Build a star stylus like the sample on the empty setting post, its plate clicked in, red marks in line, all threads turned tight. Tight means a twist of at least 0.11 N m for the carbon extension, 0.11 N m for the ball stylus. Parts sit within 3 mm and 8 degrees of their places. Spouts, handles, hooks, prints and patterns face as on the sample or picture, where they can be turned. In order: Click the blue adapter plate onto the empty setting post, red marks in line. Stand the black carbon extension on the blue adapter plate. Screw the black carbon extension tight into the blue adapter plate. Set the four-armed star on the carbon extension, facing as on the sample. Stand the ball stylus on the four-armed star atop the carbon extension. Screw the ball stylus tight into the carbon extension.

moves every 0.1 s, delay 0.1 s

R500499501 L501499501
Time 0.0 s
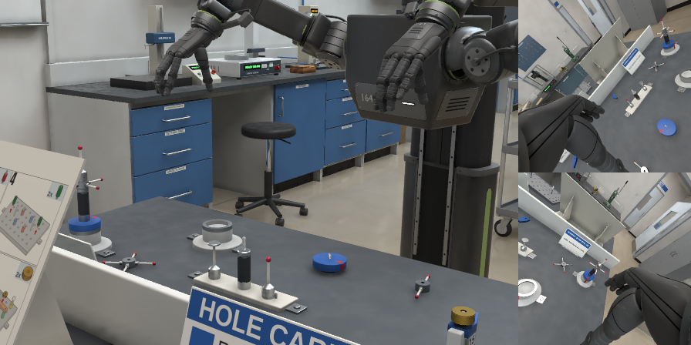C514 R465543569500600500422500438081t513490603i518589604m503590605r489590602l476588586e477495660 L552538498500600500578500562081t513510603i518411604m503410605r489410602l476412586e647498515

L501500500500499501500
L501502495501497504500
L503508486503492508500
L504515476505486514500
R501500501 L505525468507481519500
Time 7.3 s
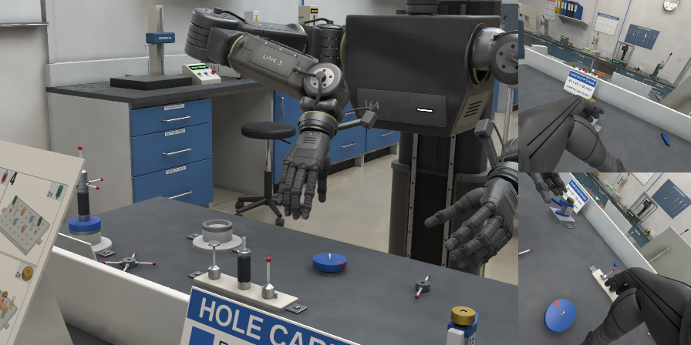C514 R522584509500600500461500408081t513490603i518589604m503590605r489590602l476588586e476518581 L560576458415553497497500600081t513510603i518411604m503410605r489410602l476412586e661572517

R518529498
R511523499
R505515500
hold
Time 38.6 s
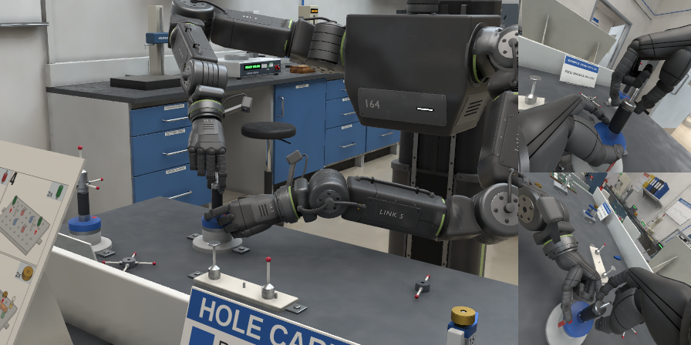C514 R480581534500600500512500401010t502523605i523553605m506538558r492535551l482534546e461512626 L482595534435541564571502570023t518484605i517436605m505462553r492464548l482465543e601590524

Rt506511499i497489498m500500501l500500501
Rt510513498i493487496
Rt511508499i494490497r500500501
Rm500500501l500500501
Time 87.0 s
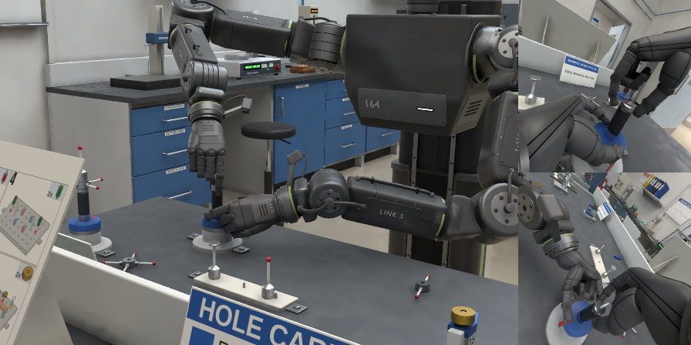C514 R480581534500600500512500401013t507521605i519555606m506538560r492534554l482534548e461513626 L482595534435541564571502570023t518484605i517436605m505462553r492464548l482465543e601590524

Rt497509500i503492499
Rt506511499i497489497
Rt510513498i493487496
Rt511508499i494490497
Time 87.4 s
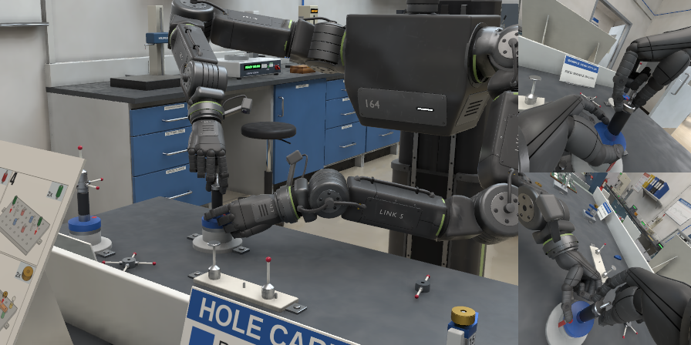C514 R480581534500600500512500401000t502530605i524548605m506538560r492534554l482534548e461513626 L482595534435541564571502570023t518484605i517436605m505462553r492464548l482465543e601590524

Rt510506499
Rt510505499i495491496
Rt510506498i495490495
Rt510507497
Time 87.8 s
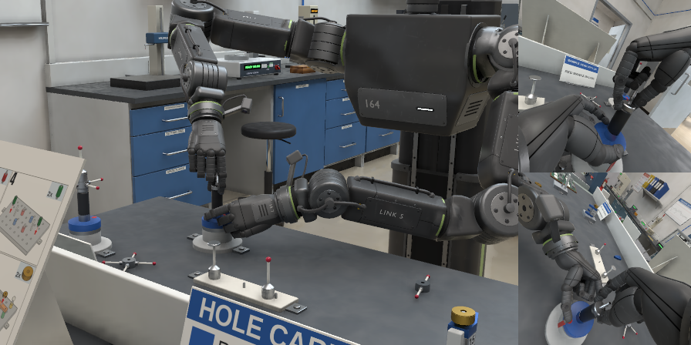C514 R480581534500600500512500401001t505530605i521549606m506538560r492534554l482534548e460513626 L482595534435541564571502570023t518484605i517436605m505462553r492464548l482465543e601590524

Rt511509497i496489495
Rt510511496i496489495
Rt510512496
hold
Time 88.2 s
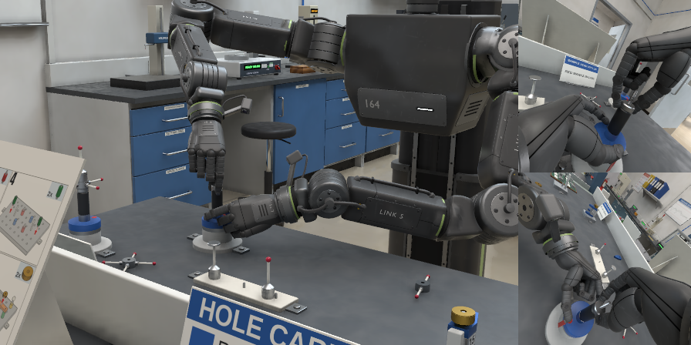C514 R480581534500600500512500401005t507527605i515550605m506538560r492534554l482534548e460513626 L482595534435541564571502570023t518484605i517436605m505462553r492464548l482465543e601590524

Rt507498500i498502500
Rt507495500i499505500
Rt507494500i499506500
Rt501496500i501504500
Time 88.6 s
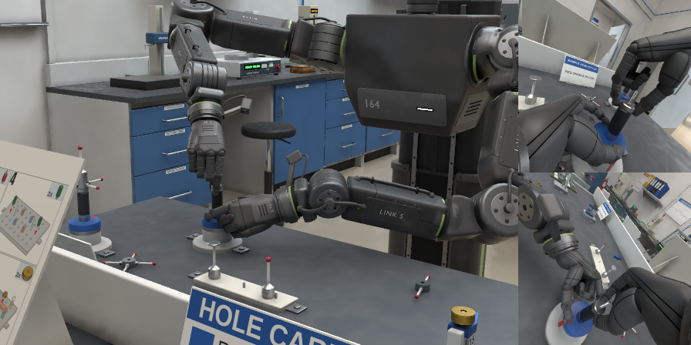C514 R480582534500600500512500401010t511523605i513553605m506538560r492534554l482534548e460513626 L482595534435541564571502570023t518484605i517436605m505462553r492464548l482465543e601590524

Rt493499500i507501500
Rt487504500i511496500
Rt488507500i512494500
Rt494508500i506493499
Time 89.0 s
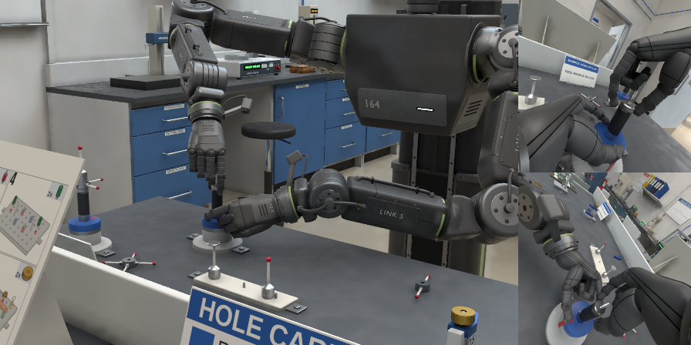C514 R480581534500600500512500401012t504522605i521554605m506538560r492534554l482534548e461513626 L482595534435541564571502570023t518484605i517436605m505462553r492464548l482465543e601590524

Rt503510500i499490498
Rt509512499i494487497
Rt510512498i493487496
Rt510506500i494490497
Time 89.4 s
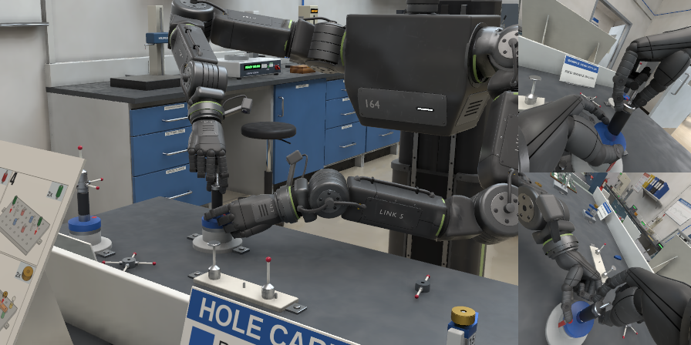C514 R480581534500600500512500401000t503531605i524547605m506538560r492534554l482534548e460513626 L482595534435541564571502570023t518484605i517436605m505462553r492464548l482465543e601590524

Rt510506499
Rt511507499i495491496
Rt510507497i495490495
Rt511508497i495490495
Ri496490495
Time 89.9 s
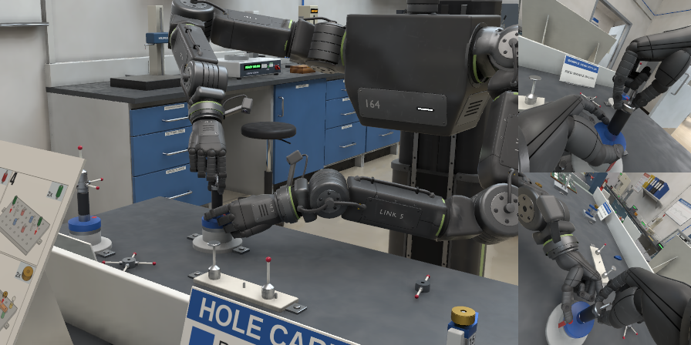C514 R480581534500600500512500401000t504530604i519549605m506538560r492534554l482534548e460513626 L482595534435541564571502570023t518484605i517436605m505462553r492464548l482465543e601590525

Rt512509497i496489496
hold
hold
Rt508494501i499504500
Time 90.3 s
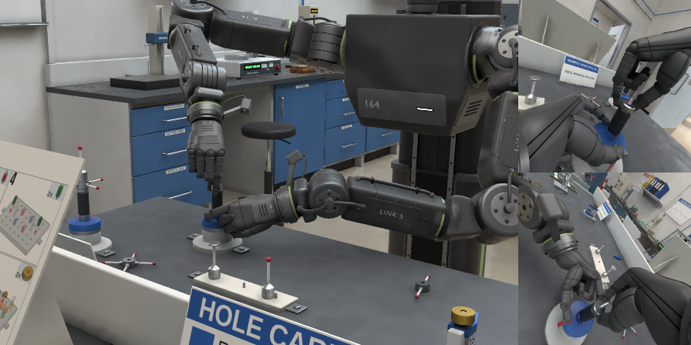C514 R480582534500600500512500401002t506529604i513550605m506538560r492534554l482534548e460513626 L482595534435541564571502570023t518484605i517436605m505462553r492464548l482465543e601590524

Rt508491501i499507500
Rt506492501i500506500
Rt499496500i505503500
Rt490502500i510498500
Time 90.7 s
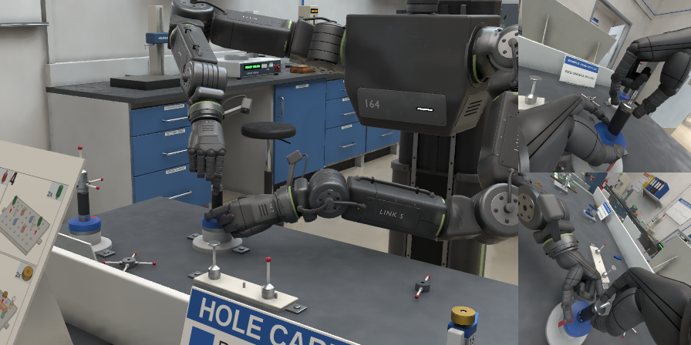C514 R480581535500600500512500401013t512521605i513555605m506538560r492534554l482534548e460513626 L482595534435541564571502570023t518484605i517435605m505462553r492464548l482465543e601590524

Rt487505500i512495500
Rt491507500i509493500
Rt499509500i502492499
Rt507512499i495488497
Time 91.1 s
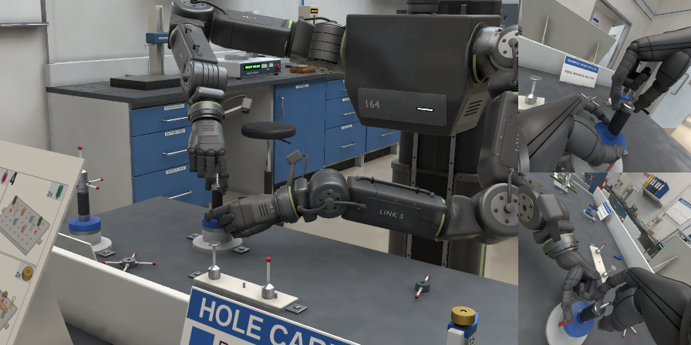C514 R480581534500600500512500401006t500525605i526550606m506538560r492534554l482534548e460513626 L482595534435541564571502570023t518484605i517436605m505462553r492464548l482465543e601590524

Rt511513498i493487495
Rt511507499i494490496
hold
Rt510507499i494490496
Rt511508498
Ri494490495
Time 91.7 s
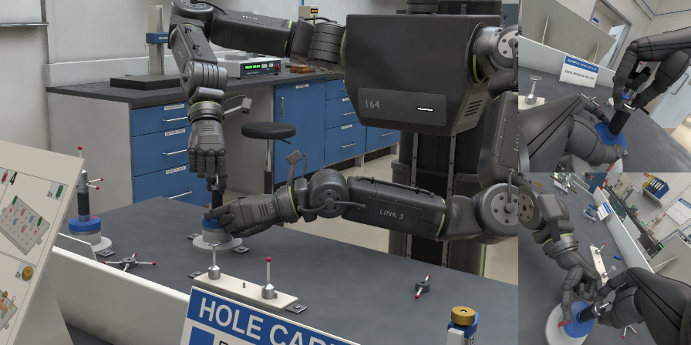C514 R480581534500600500512500401001t503530605i521548605m506538560r492534554l482534548e460513626 L482595534435541564571502570023t518484605i517436605m505462553r492464548l482465543e601590524

Rt512509497
Rt513510497i496489495
hold
hold
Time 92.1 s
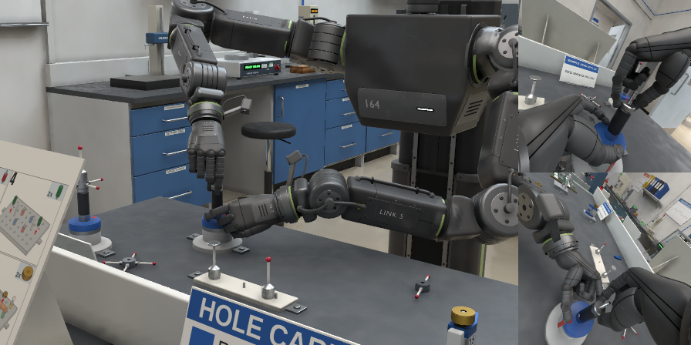C514 R480582534500600500512500401002t505529604i516550605m506538560r492534554l482534548e460513626 L482595534435541564571502570023t518484605i517436605m505462553r492464548l482465543e601590525

Rt509507498i500490497
Rt509499500i499498499
Rt509492501i498506500
Rt509491501i498506500
Rt507493501
hold
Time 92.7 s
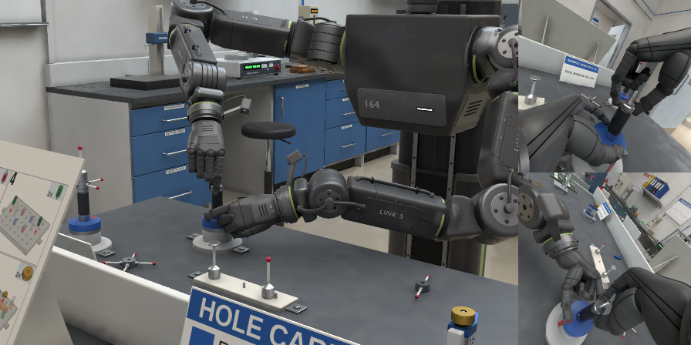C514 R480582534500600500512500401011t511522605i513554605m506538560r492534554l482534548e460513626 L482595534435541564571502570023t518484605i517436605m505462553r492464548l482465543e601590524

Rt499499500i500501500
Rt500501500
Rt500501500m500500501
Rt500501500i500502500r500500501l500500501
Rm499500501
Rt500498500i500503500m499500501r500500501
Rl501499502
R500501500
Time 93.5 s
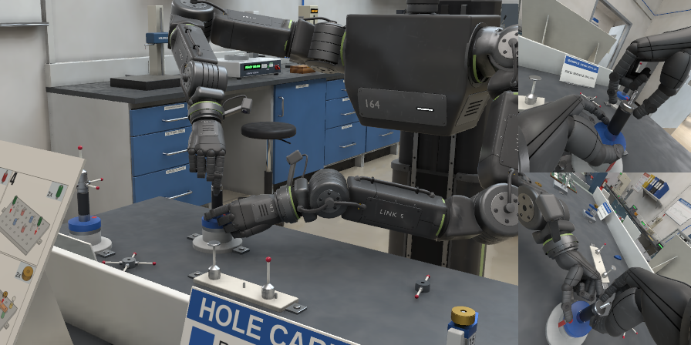C514 R480581534500600500512500401016t513520605i513559605m505538561r492534555l482534549e460513626 L482595534435541564571502570023t518484605i517435605m505462553r492464548l482465543e601590524

Rm500499501l500499500
Rl500499500
R499501500
R499502500
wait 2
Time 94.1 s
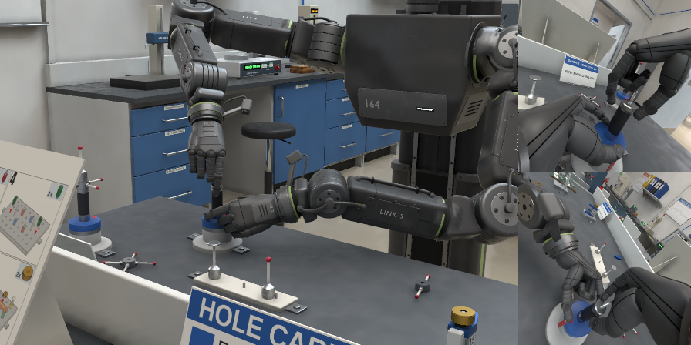C514 R480582534500600500512500401017t513519605i513559605m505537562r492534555l482532550e460513626 L482595534435541564571502570023t518484605i517436605m505462553r492464548l482465543e601590524

R500501500
hold
hold
R500501500
hold
R499502500
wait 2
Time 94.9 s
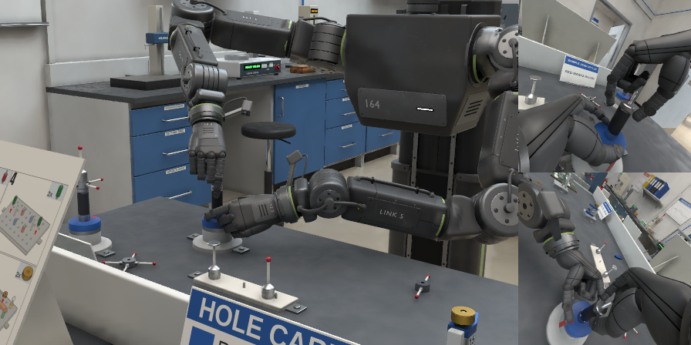C514 R480582534500600500512500401017t513519605i513559605m505537562r492534555l482532550e460513625 L482595534435541564571502570023t518484605i517436605m505462553r492464548l482465543e601590524

hold
R500499501
hold
R500498500
R500498500
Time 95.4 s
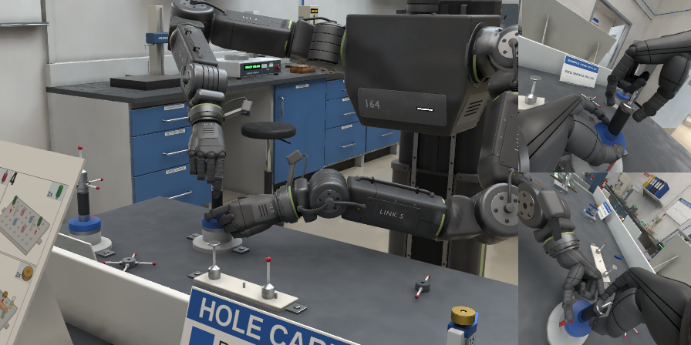C514 R480582534500600500512500401017t513519605i513559605m505537562r492534555l482532550e460513626 L482595534435541564571502570023t518484605i517436605m505462553r492464548l482465543e601590524

R499498500
R499498500
hold
R500499500
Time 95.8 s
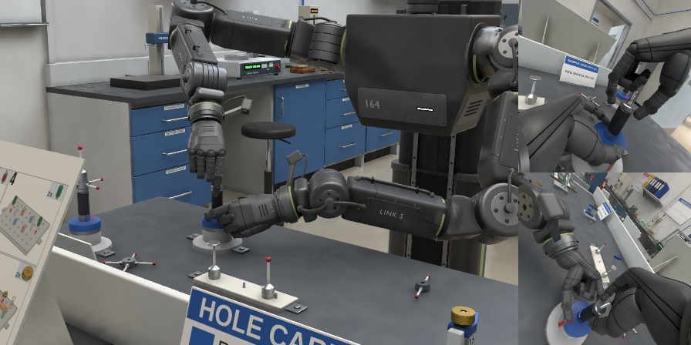C514 R480582534500600500512500401017t513519605i513559605m505537562r492534555l482532550e460513626 L482595534435541564571502570023t518484605i517436605m505462553r492464548l482465543e601590524

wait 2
Rt500506500i500496500
hold
Rt500506500i500496500
Rt500500499i500496500
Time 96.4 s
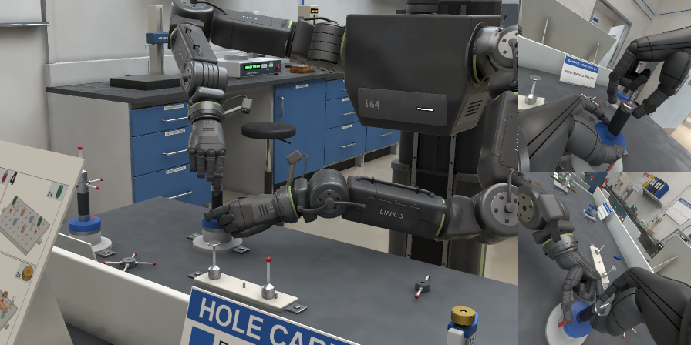C514 R480581534500600500512500401012t513522605i513557605m505537562r492534555l482532550e460513626 L482595534435541564571502570023t518484605i517436605m505462553r492464548l482465543e601590524

Rt500500499i500496500
Ri500496500
Ri500495500
Ri500495500
Rt500502500i500498499
Rt500507499i501494498m500500499l500500499
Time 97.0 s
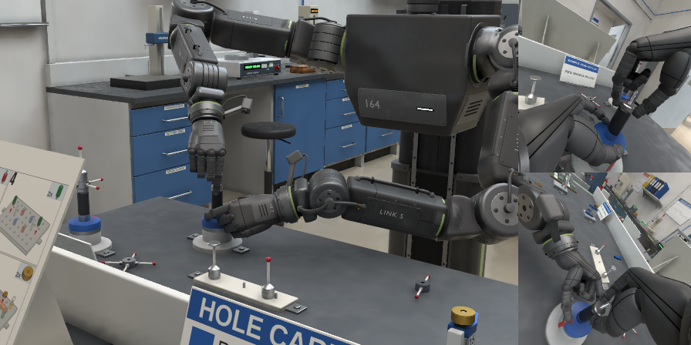C514 R480581534500600500512500401010t513521604i513551606m505537562r492534555l482532550e460513626 L482595534435541564571502570023t518484605i517436605m505462553r492464548l482465543e601590524

Rt501512497i502489496m500500497r500500498l501500498
Rt501514496i502487495
Rt501514496i502487495m500500497r500500498l501501498
Rm500500497r500500498l501500498
Rr500500498
Rm500500497r500500498l500500498
hold
Rm500500498r500500498l500500498
Rm500500498r500500498l500500498
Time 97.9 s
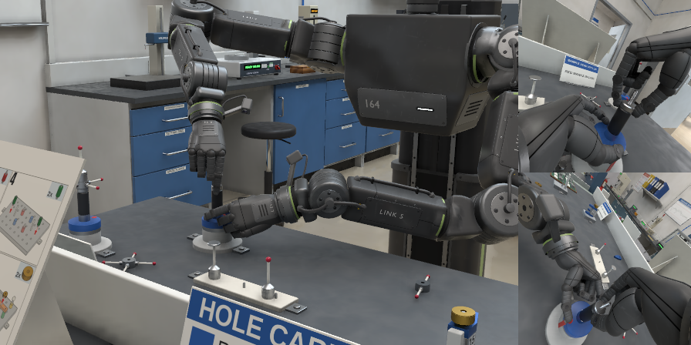C514 R480581534500600500512500401008t513523604i513550605m505537556r492534551l482533545e460513626 L482595534435541564571502570023t518484605i517436605m505462553r492464548l482465543e601590524

hold
Rm500500498r500501498l500501499
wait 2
R499500501500503500500
R500500501500509500500m500501499r499501499l500501499
R500500500500515500500
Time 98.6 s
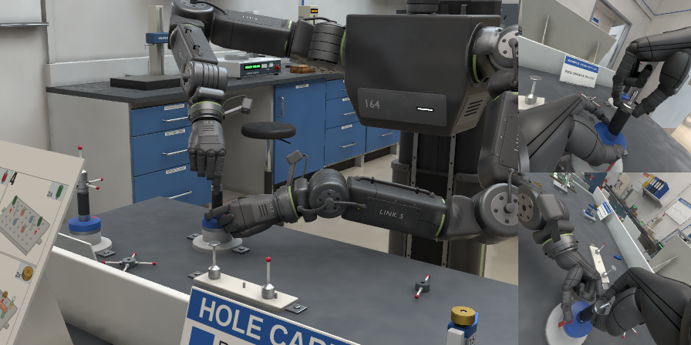C514 R480581534500600500511500401008t513523604i513550605m505537553r492535548l482534544e460513626 L482595534435541564571502570023t518484605i517436605m505462553r492464548l482465543e601590524

R500500500500518500500
R499500500500519500500
R499500500500519500500
R499500500500519500500
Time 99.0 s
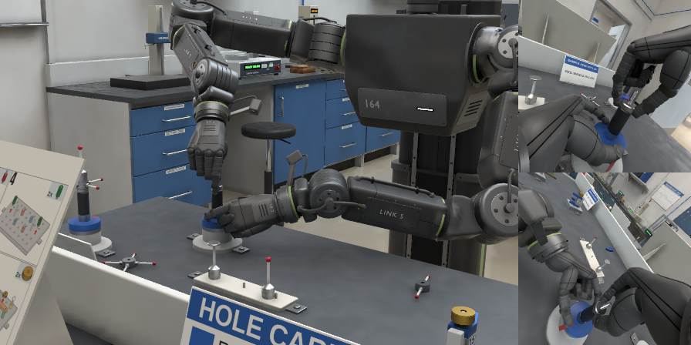C514 R480582534500600500491500400008t510524604i513550605m505538552r491536547l482535543e460513625 L482595534435541564571502570023t518484605i517436605m505462553r492464548l482465543e601590524

R500500500500519500500t505511497i502489496
R500500500500519500500t506507499i501493498
R500500500500519500500t506505500i501495499m500499501l500500501
R500500500500519500500t507507499i501493498m500499502r500500501
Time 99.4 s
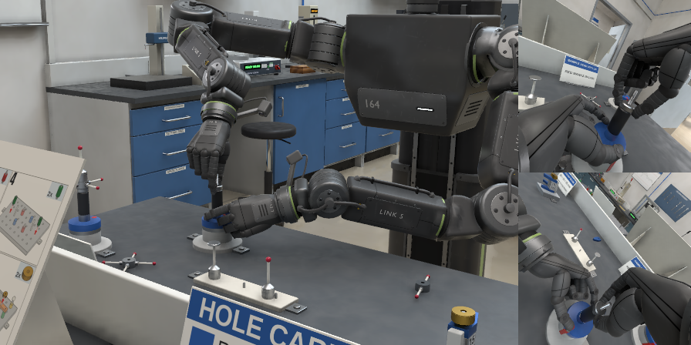C514 R480582534500600500468500405008t509524604i513550605m505538552r491536547l482535543e460514624 L482595534435541564571502570023t518484605i517436605m505462553r492464548l482465543e601590524

R500500500500519500500t507509498i501492498
R501500500500519500500t508511497i501491497m500501500r500501500
R500500500500519500500t509512497i501490496m500501499
R500500500501519500500t510513497i501489496l500500499
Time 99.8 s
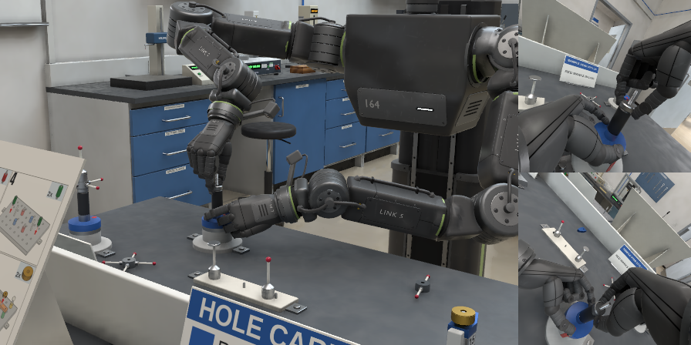C514 R479581535500600499447500415007t508524604i514550605m505537554r491536548l482535544e460515620 L482595534435541564571502570023t518484605i517436605m505462553r492464548l482465543e601590524

R500500500501519500500t511514496i502488495r500500499
R501500500500519499500i502489496
R501500500500519499500t511513496
R500500500500516500500
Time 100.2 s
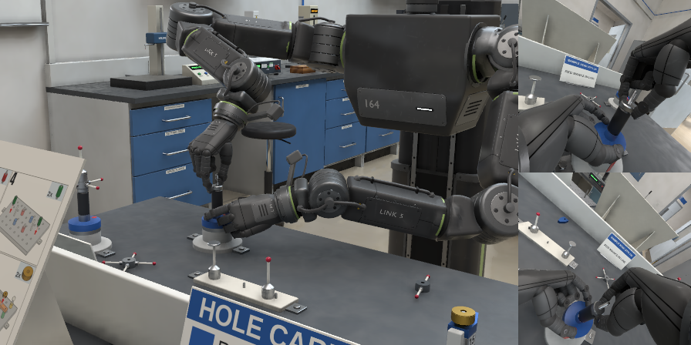C514 R479581535500600500429500429006t508525604i514548605m505538553r491536547l481535543e461515616 L482595534435541564571502570023t518484605i517436605m505462553r492464548l482465543e601590524

hold
hold
hold
hold
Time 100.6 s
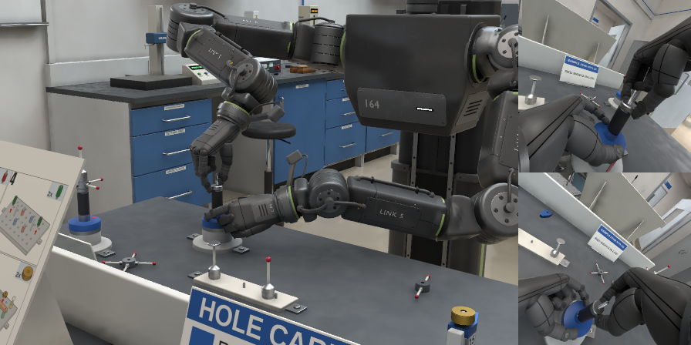C514 R479582535500600500420500440005t508526603i514548605m505538553r491536547l481535543e461516613 L482595534435541564571502570023t518484605i517436605m505462553r492464548l482465543e601590524

hold
R502500498500505499500
R500500498500513499500
R500500498500521499500
R500500499501525500500t505512497i501489496
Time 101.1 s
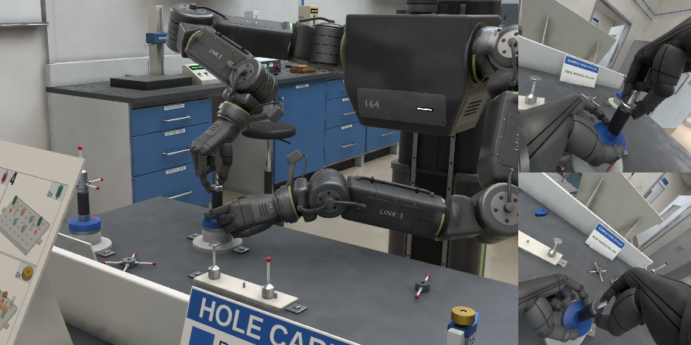C514 R478582536500600499416500445004t508526603i514547604m505538553r491536547l481535543e462516612 L482595534435541564571502570023t518484605i517436605m505462553r492464548l482465543e601590524

R500500499501526500500
R500500499501530500500
R501500500501536500500
R501499501500540500500
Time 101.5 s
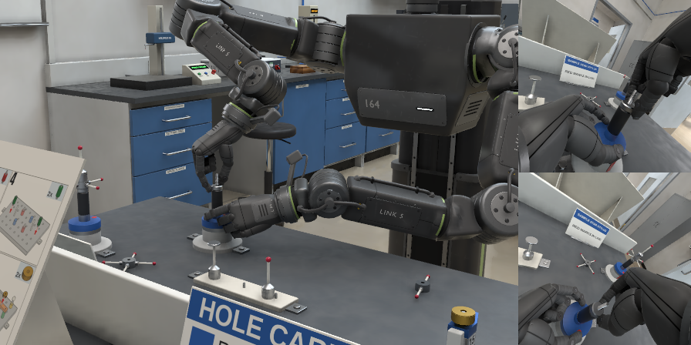C514 R478582536500600500404500474002t505528603i514545604m505538553r491536547l481535543e466507602 L482595534435541564571502570023t518484605i517436605m505462553r492464548l482465543e601590524

R501499502500541500500
R501499502500542500500i502490497
R501499501501541500500t508507499
R501499499501531500500
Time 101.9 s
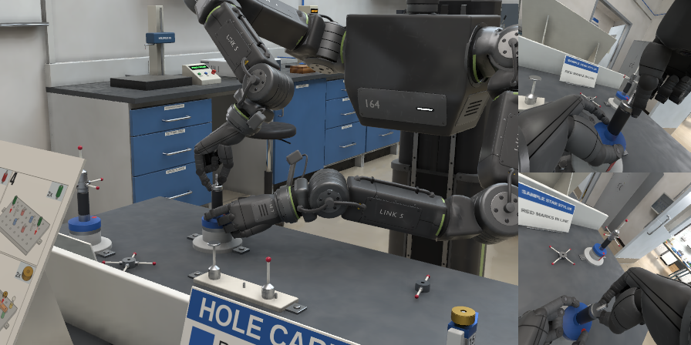C514 R479582537500600499402500522000t506533602i514544604m505538553r491536547l481535543e476496589 L482595534435541564571502570023t518484605i517436605m505462553r492464548l482465543e601590524

Rt508507499i501491496
Ri501490496
R499500498
hold
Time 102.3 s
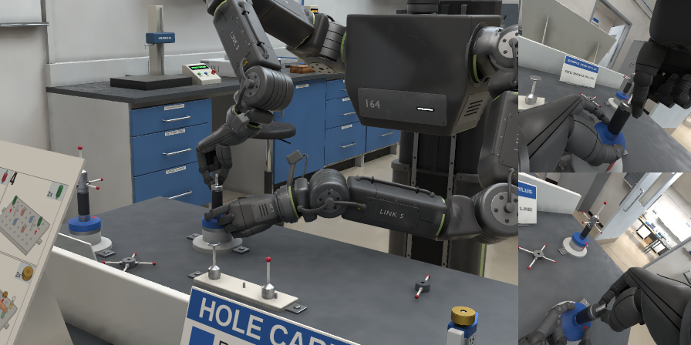C514 R479581538500600500412500547000t505536601i514543604m505538553r491536547l481535543e482493583 L482595534435541564571502570022t518484605i517435605m505462553r492464548l482465543e601590524

Rt508506499i502490496e503497498 Li496508499
Rt508502500i501494498m500500501r500499501l501500501 L499511502t495493499
Rt508494502i500505500m500498503r500498503l501499503
Rt507487503i498513501m500499507r500497506l501498506
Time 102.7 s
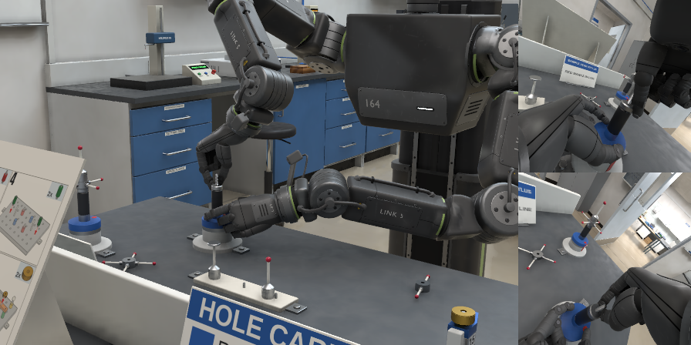C514 R479581538499600500412499547000t505535602i514543605m505538553r491536547l482535543e483493583 L482595534435541564571503570022t518484605i517435605m505462553r492464548l482465543e601590524

Rt508486503i498515501m500499508r500499505l500499504
Rt509485503m500500505
Rt511484503m500499503r500500502l500500501
Rt513484503m500500502r500500502l501499502
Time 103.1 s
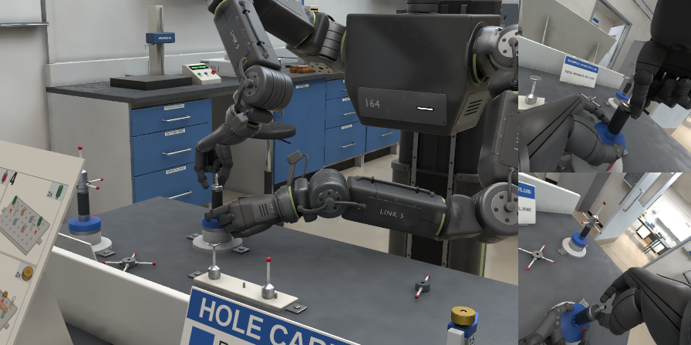C514 R479581538499600500412499547005t505529602i513557605m505536561r491534553l482533548e483493583 L482595534435541564571503570022t518484605i517435605m505462553r492464548l482465543e601590524

Rt514486502
Rt511494500r500500502l500500501
Rt501501500l500500501 Lt495494499i496507499
Rt495506500i500499500 Li496506499m500500501l500500501
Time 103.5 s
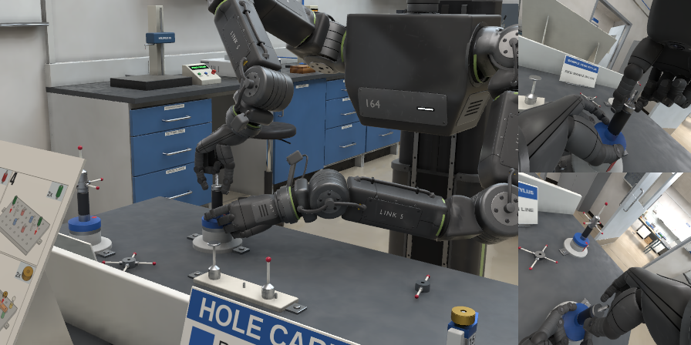C514 R479581537500600500412500547022t519513605i513558606m505536563r492534555l482532549e483493583 L482595534435541564571503570023t518484605i517436605m505462553r492464548l482465543e601590525

Rt493507500 Lt495495499i496505499r500500501
Lm500500502l501501501
Rt497505499
Rt498505499 Lt495493499i496508499
Rt498506499 Lt495490498i496510499m500500499
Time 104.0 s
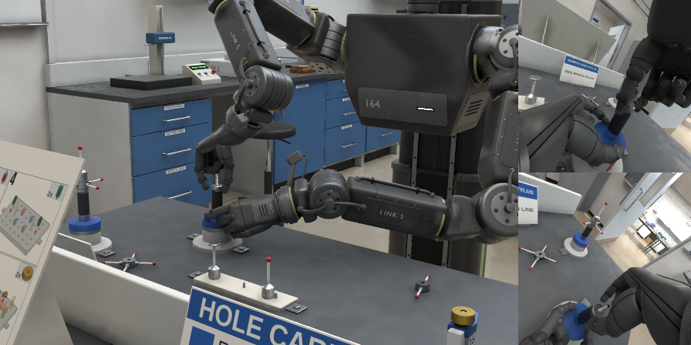C514 R479581537500600500412500547017t514518605i513558606m505536563r492534556l482532550e483493583 L482595534435541564571503570023t518484605i518435605m505462555r492464549l482466544e601590525

R500501498 Lr500500499l500499499
R502501495t497507499e507498494 Lm500500498
R502500495e508497494
Rt498505499e505497496 Lt495491499i496509499r499499499
Rt500503499 Lt495492499i496508499
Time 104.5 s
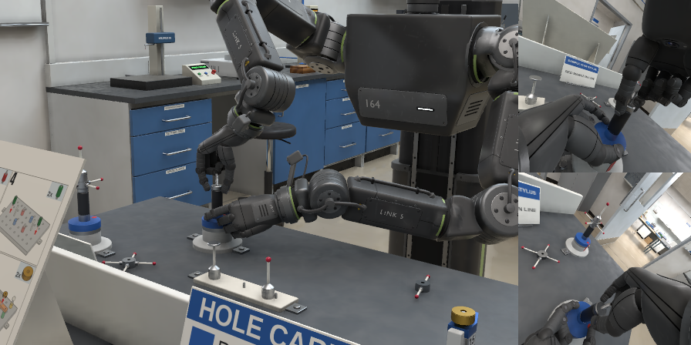C514 R480581535500600500412500547012t511522604i513558606m505536563r492534556l482532550e485492581 L482595534435541564571503570022t518484605i518436605m505462553r492464548l482465543e601591525

hold
Lt495494499i496506499
Rt501501500 Lt495496499i496505499m500500501r500501501
Lt495497499i496504499m500500502l500501501
Rt502500500 Lm500501503r500501502l500501502
R498501501t502500500 Lt495495499i496506499
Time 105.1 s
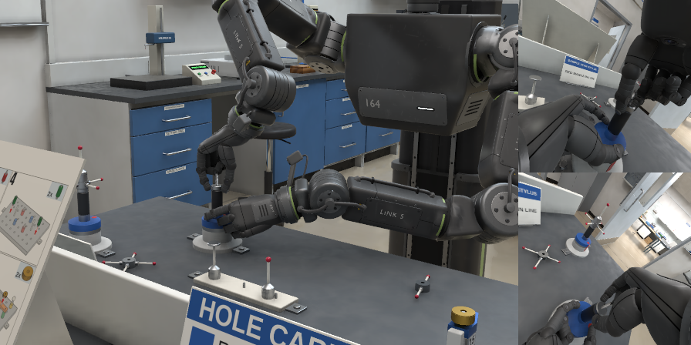C514 R480581535500600500412500547012t511523604i513558606m505536563r492534556l482532550e485492581 L482595534435541564571503570023t518484605i518436605m505462554r491464548l482465543e601590525

Lt495490499i496510499m500500501
Rt501500500 Lt496486497i497514497m500499499r500500499l501500499
R498500500t501500500 Lm500500498r500499498
Lt496488498i497512498m500500498l500499498
Rt501500500 Lt495489498i496511498m500500498
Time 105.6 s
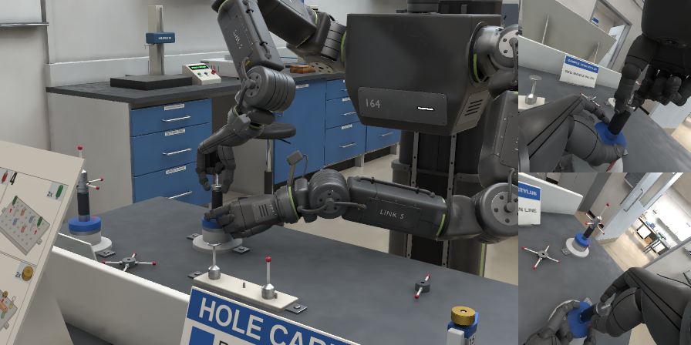C514 R480581535500600500412500547013t512522604i513558606m505536563r492534556l482532550e485492581 L482595534435541564571503570022t518484604i518436605m505463555r491465548l482466544e601590525

Ri500495500 Lt495490498i496510499
Ri500494500 Lt495491499i496509499
Ri500494500 Lt495492499
Ri501494500 Li496508499
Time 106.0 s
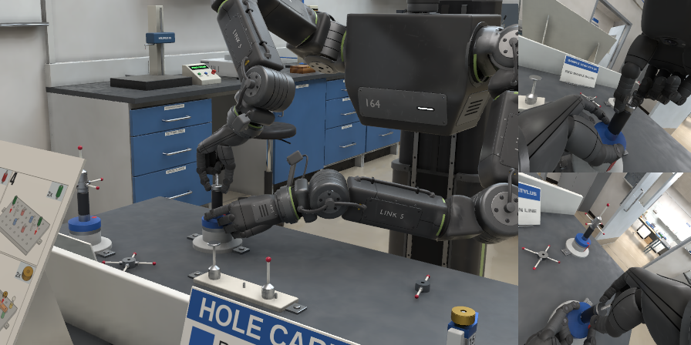C514 R480581535500600500412500547011t513521604i513553606m505536563r492534556l482532550e485492581 L482595534435541564571503570022t518484605i518436605m505463553r491464547l481465543e601590525

Ri501494500 Lt495494499i496507499
Rt500502500i501497499 Lt495495499i496506499m500500501
Rt500508498i501492497m500500499r500500499l500501499 Li496505499r500501501l501501501
Rt501514497i502488495m500500497r500500497l501500498 Lm500500502
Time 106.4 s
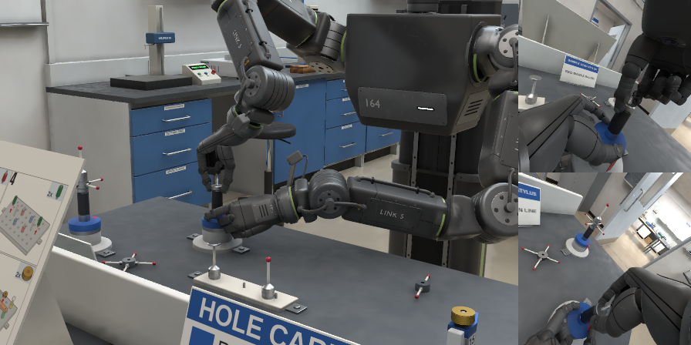C514 R480581535500600500412500547010t513521604i513550606m505536563r492534556l482532550e485492581 L482595534435541564571503570022t518484605i518436605m505463553r491464547l481465543e601590525

Rt501516496i502485494 Lt495494499i496506499
Rt502515496m500500497l501500498 Lt495491498i496509499
Rt502515496m500500497r500500498l501500498 Lt495490498i496510499m500500499r500499499l500499500
Rr500500498 Li496511499l500499499
Rm500500497r500500498l500500498 Lm500500498
Li496510498
